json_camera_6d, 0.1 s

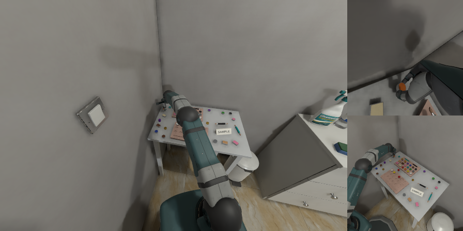R -82 -62 1037, 0 73 68, -28 -65 70, 11, tips 15 28 124, 16 64 125, 6 44 72. Base. Camera 687, 0 -73 -68
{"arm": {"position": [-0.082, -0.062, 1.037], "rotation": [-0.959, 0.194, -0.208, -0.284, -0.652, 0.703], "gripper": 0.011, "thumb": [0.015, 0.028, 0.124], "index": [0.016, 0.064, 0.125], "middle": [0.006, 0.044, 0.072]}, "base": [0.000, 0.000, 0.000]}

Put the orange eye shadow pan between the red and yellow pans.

{"arm": {"position": [-0.070, -0.065, 1.016], "rotation": [-0.962, 0.185, -0.198, -0.271, -0.654, 0.706], "gripper": 0.000, "thumb": [0.015, 0.039, 0.121], "index": [0.017, 0.055, 0.123], "middle": [0.006, 0.044, 0.069]}, "base": [0.000, 0.000, 0.000]}
